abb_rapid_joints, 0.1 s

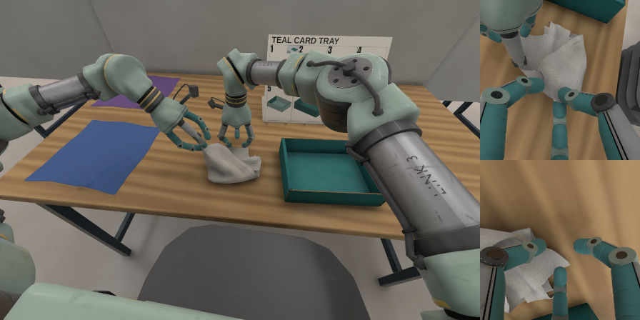R joints 101 -12 -117 50 -90 91 -99, 571 94 832, 0 0 -100, 61 -79 1, 39, tips 0 -28 147, 24 14 146, -24 14 147. L joints 88 58 -84 107 -85 78 -106, 469 176 905, 1 -63 -78, -62 -61 49, 16, tips 0 6 145, 26 -15 147, -10 -6 146. Torso joints 245. Base. Head 9 49. Camera 104 14 1278, 65 10 -75, 15 -99 0
T_ROB_R: MoveAbsJ [101.0,-11.7,-116.6,49.6,-89.7,90.6,-99.2], vmax, fine, tool0;
T_ROB_R: g_MoveTo 39.4;
T_ROB_R: Set_thumb [0.0,-28.0,146.6];
T_ROB_R: Set_index [23.9,13.7,146.3];
T_ROB_R: Set_middle [-23.7,14.0,146.8];
T_ROB_L: MoveAbsJ [88.4,58.2,-83.8,107.2,-84.9,77.6,-105.8], vmax, fine, tool0;
T_ROB_L: g_MoveTo 15.6;
T_ROB_L: Set_thumb [0.0,5.6,145.0];
T_ROB_L: Set_index [25.8,-15.0,146.8];
T_ROB_L: Set_middle [-10.1,-6.3,146.3];
Set_torso [245.2];
Set_base [0.0,0.0,0.0];
Set_head [8.6,48.7];

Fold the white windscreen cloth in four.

T_ROB_R: MoveAbsJ [100.3,-12.0,-116.7,49.6,-89.9,90.0,-105.5], vmax, fine, tool0;
T_ROB_R: g_MoveTo 39.8;
T_ROB_R: Set_thumb [0.0,-27.7,146.2];
T_ROB_R: Set_index [24.2,13.8,146.4];
T_ROB_R: Set_middle [-24.3,13.5,146.6];
T_ROB_L: MoveAbsJ [87.8,58.2,-83.9,107.4,-85.1,76.9,-105.8], vmax, fine, tool0;
T_ROB_L: g_MoveTo 1.1;
T_ROB_L: Set_thumb [0.0,1.2,142.7];
T_ROB_L: Set_index [25.9,-15.2,146.9];
T_ROB_L: Set_middle [-2.0,-1.2,141.9];
Set_base [0.0,0.1,0.0];
Set_head [8.7,48.7];
